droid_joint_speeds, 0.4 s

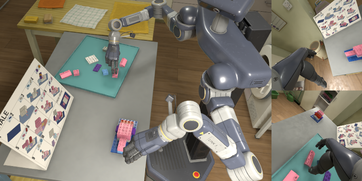R joints 72 81 -95 92 114 -67 -66, 436 -259 69, 0 0 -100, 20 98 0, 76, tips 15 1 124, 23 92 125, 6 92 125, -10 40 66, -21 39 59. L joints 89 82 -48 108 85 -97 13, 391 404 281, 0 0 -100, -100 0 0, 96, tips 15 12 123, 21 -106 124, 4 -106 125, -13 -107 122, -28 -104 102. Torso joints 544. Base. Camera 508 794 1034, -13 -66 -74, -99 13 5

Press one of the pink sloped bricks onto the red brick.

[-0.01, -0.02, -0.01, -0.02, -0.02, 0.01, -0.01, 0.21, 0.000, 0.000, 0.000, 0.000, 0.000, 0.000, 0.000, 0.000, 0.000, 0.000, 0.000, 0.000, 0.000, 0.000, 0.000, 0.00, 0.00, 0.00, 0.00, 0.00, 0.00, 0.00, 0.00, 0.000, 0.000, 0.000, 0.000, 0.000, 0.000, 0.000, 0.000, 0.000, 0.000, 0.000, 0.000, 0.000, 0.000, 0.000, 0.000, 0.000, 0.000, 0.000]
